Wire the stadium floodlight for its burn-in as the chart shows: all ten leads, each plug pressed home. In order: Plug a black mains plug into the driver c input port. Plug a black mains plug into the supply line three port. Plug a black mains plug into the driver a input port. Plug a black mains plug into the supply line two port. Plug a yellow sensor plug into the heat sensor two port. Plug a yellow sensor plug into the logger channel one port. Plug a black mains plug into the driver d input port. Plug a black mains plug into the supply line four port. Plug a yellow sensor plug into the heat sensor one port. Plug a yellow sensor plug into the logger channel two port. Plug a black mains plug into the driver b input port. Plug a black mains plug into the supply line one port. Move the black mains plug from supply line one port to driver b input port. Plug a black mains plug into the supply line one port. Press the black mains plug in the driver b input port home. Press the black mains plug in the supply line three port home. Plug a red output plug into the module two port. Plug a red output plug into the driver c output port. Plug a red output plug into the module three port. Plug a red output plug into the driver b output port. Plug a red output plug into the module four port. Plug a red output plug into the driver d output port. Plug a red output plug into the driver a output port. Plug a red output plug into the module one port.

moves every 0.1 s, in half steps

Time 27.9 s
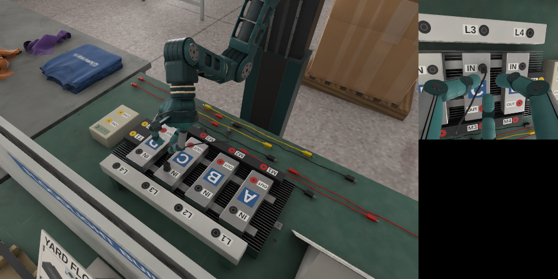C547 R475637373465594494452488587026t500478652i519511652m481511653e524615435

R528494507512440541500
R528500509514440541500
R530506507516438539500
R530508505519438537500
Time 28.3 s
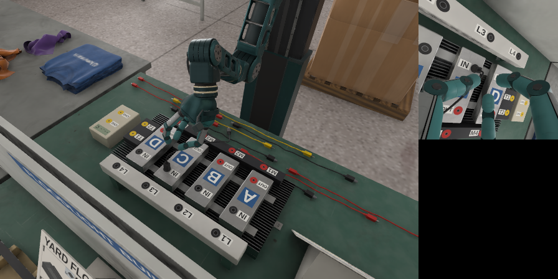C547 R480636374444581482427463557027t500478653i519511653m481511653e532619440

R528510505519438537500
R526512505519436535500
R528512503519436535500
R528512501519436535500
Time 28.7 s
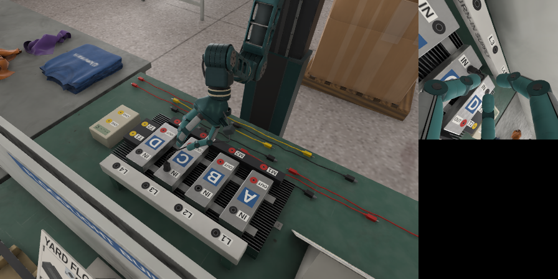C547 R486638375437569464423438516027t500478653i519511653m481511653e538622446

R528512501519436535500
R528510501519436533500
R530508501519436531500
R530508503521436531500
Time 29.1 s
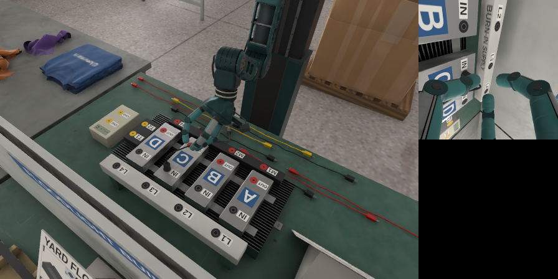C547 R492640374443560444443422475027t500478653i519511653m481511653e543623453

R530508505521434531500
R532510507523434531500
R534510511523434531500
R535512515525436529500
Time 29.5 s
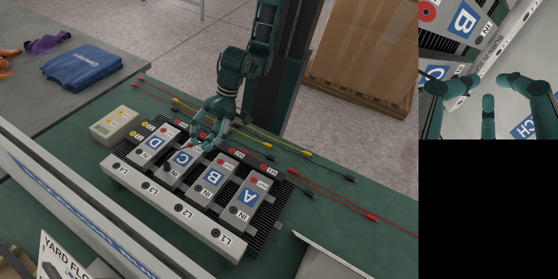C547 R498642375457558431476419447027t500478653i519511653m481511653e546624458

R537514519527436527500
R537516525529436523500
R537518529529434521500
R539522538531434519500
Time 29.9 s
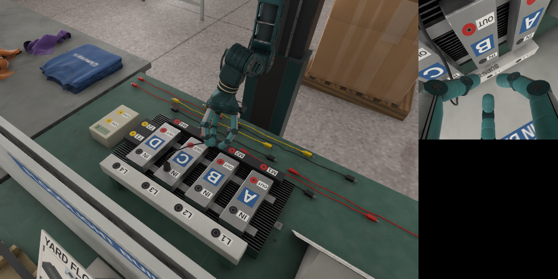C547 R507645381482568428525433430027t500478653i519511653m481511653e548624462

R540528544533436519500
R540530550535436515500
R540532554538436511500
R538534558540438510500
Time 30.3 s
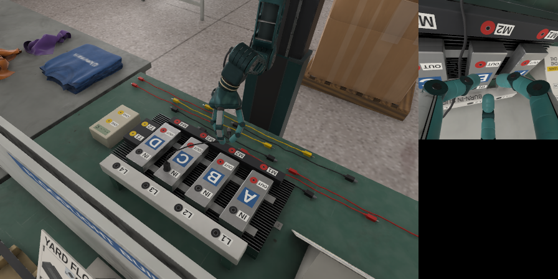C547 R516652391504583444563455437027t500478653i519511653m481511653e550624466

R538538562542438508500
R528530551534450503500
R513514527518474501500
R504504506
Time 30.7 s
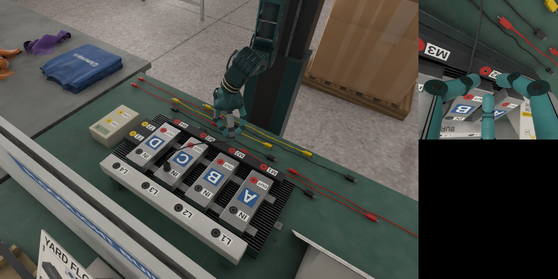C547 R522658402516593467583470454027t500478653i519511653m481511653e551624469

hold
hold
R500500500
R502502504502496500500
R513516527518476499500
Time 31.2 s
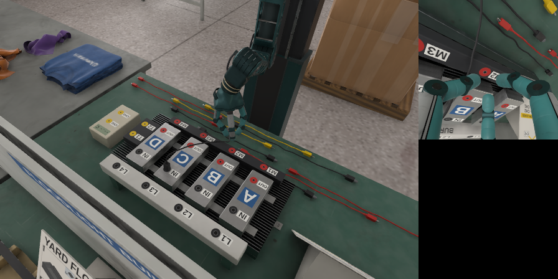C547 R522658402516593468584470454027t500478653i519511653m481511653e551624469

R524532551534454499500
R527540565544444498500
R525540565546442496500
R520540561546440494500
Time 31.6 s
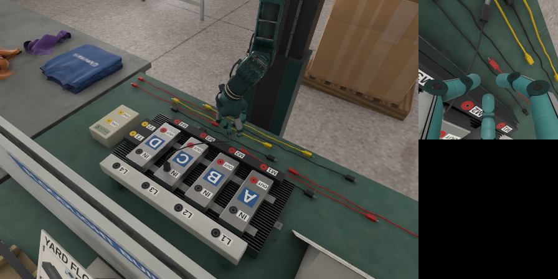C547 R527666415523597503595478480027t500478653i519511653m481511653e551624470

R514540555546442494500
R508538548548442492500
R502538542548442494500
R499538532546444494500
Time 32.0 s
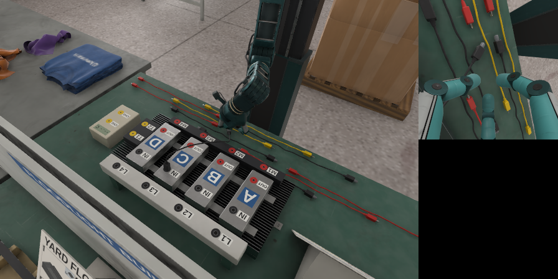C547 R529674427517588545596475513027t500478653i519511653m481511653e550624468

R495536522544446496500
R492532512540452498500
R490530506532460497500
R492528504522472499500
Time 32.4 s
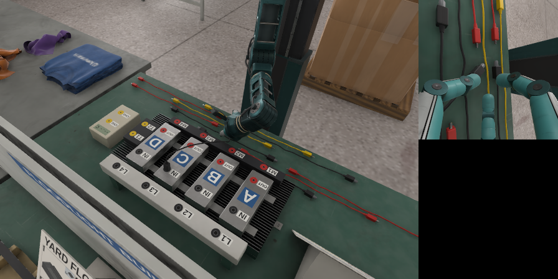C547 R527680431498570571586465536027t500478653i519511653m481511653e549624461

R494526506512484500500
R498516506504492500500
hold
hold
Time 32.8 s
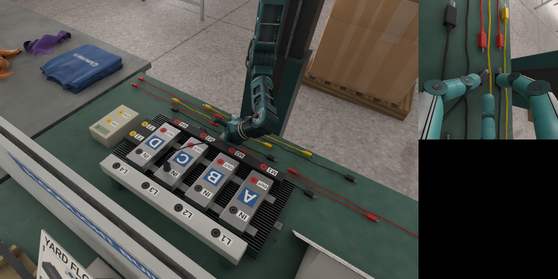C547 R526684432492566575583462541027t500478653i519511653m481511653e549624460

R500500500
R500504502498502500500
R496514508494508500500
R493526516490514500500
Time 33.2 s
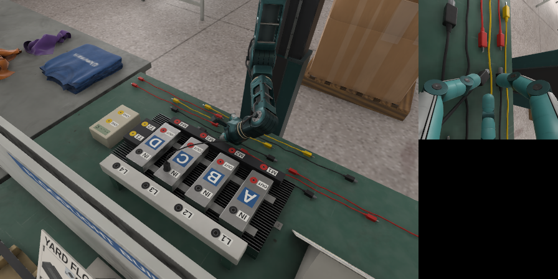C547 R526685432494567574584463540027t500478653i519511653m481511653e549624461

R493528520490516500500
R495526518490514500500
R496516510
hold
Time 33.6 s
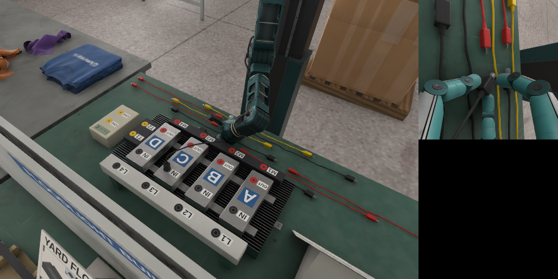C547 R525690435501572569587465535026t500480652i519511653m481511653e549624464

Rt500498501
Rt500501501i497498500m503498500
Rt500503501i495497500m505497500
Rt500504501
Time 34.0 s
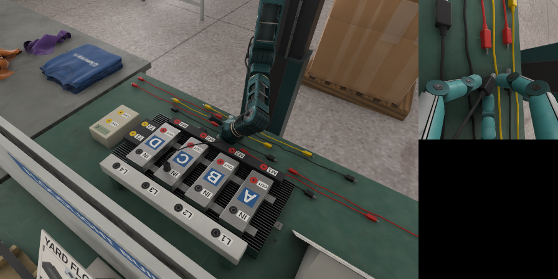C547 R524690435501572569587466535022t500481652i517510653m483510653e549624464

Rt500505500i495497500m505497500
Rt500501500i495497500m501499500
hold
Ri495497500
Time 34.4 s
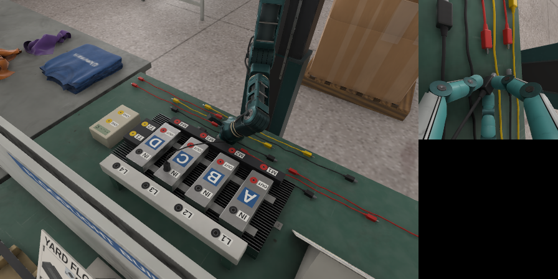C547 R524690435501572569587466535016t500482653i512507653m485509653e549624464

Rt500502499i498499499m503498498
Rt500506497i494497496m508495496
Rt500510496i491495494m512493494
Rt500511495i489494493m513492493
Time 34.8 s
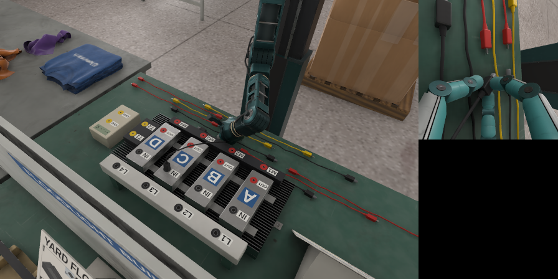C547 R524690435501572569587466535013t500483652i510506652m486508652e549624464

R502498500t500510496
R502492498
R500480494m512493494
R500470488i491495495
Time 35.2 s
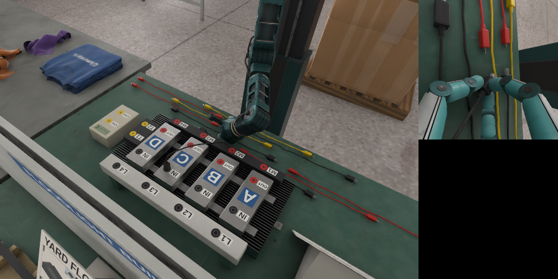C547 R525688435501572570587465535011t500484652i509505651m487508652e549624464

R499466486
R499468486
R500478492
R500492496
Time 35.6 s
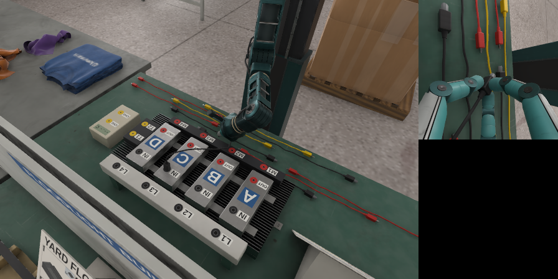C547 R525682432501572569587465535011t500484652i509505651m487508653e549624463

hold
hold
Rt500512494i489493493m515491491
Rt500519491i481489487m523486485
Rt500523487i476486482m528484480
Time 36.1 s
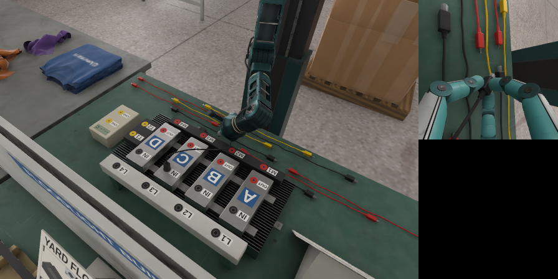C547 R525682432501572570587465535011t500484652i508505651m487508652e549624463

hold
Rm528484480
Rt500519489i485492490m524485483
Rm524485483
Rm524485483
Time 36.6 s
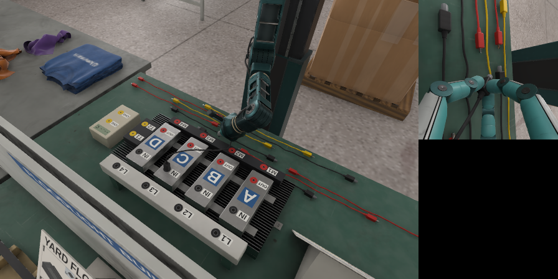C547 R525682432501572570587465535008t500485652i505503649m487507652e549624463

R500494500498502502500m524485483
R502470500494512510500m524484483
R502442494485522517500m524484483
R495424466473524521500t500521488i484491489m525483481
